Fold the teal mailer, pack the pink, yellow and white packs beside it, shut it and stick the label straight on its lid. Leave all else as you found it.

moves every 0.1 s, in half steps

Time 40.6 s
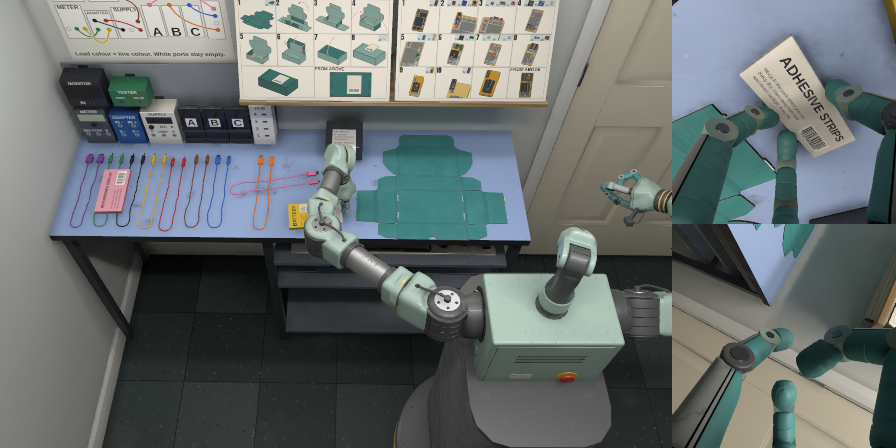C555 R676850526438545564491415551009t500500647i516510609m483510608e751835430 L493900546500600500400500500037t500544647i503489647m479491643e483834477

hold
R490522531505500496500 Lt500488498i496507497m499501500
R479548564507498490500 Lt500496499i500504499m500501500
R472566590509498487500 Lt500501500i501500500m499500500
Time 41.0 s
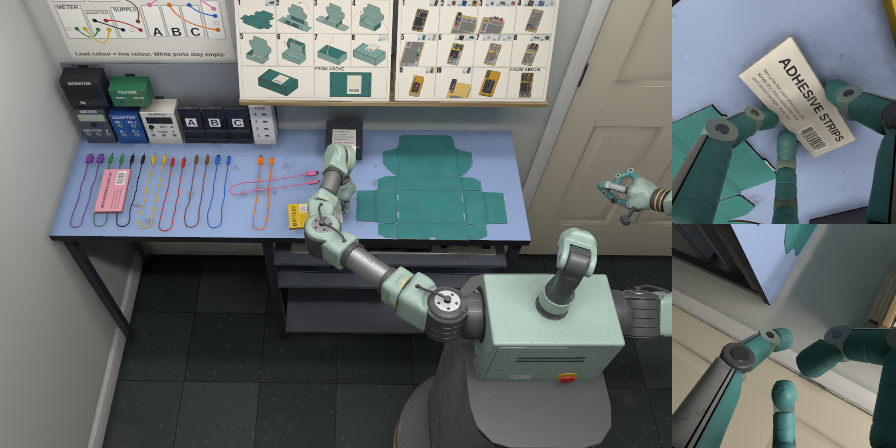C555 R675854531439545565489414550009t500500647i516510609m483510608e749841435 L493900546500600500400500500038t500544647i503488647m479491643e483834477

R472568594509496484500 Lt500502500i503500500m498499500
R474568591507494483500 Lt500503500i504499500m497498500
R472568590503492481500 L501496498t500503500i505498501m496498501
R472566590501488480500 L501482498t500511500i521492500m487491502
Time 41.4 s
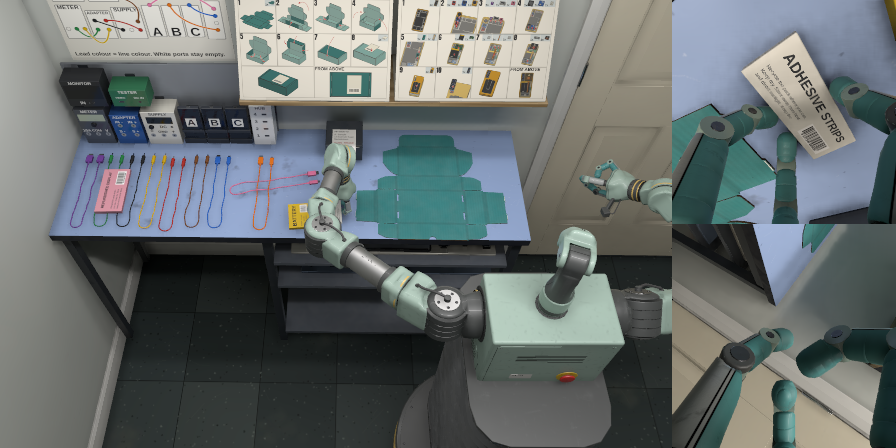C555 R670867548441549564479414546009t500500647i516510609m483510608e740856452 L493900547500600500400500500043t500549647i505488646m476489644e483834477

R474566591500484479500 L504462497t500518500i540482498m480486503
R474566591497478480500 L511442497t500522499i547480497m475483502
R476566591495476479500 L522436498t500521500i538483499m474484501
R475566593495472479500 L538450505502502508500t500513500i526488500m478486500
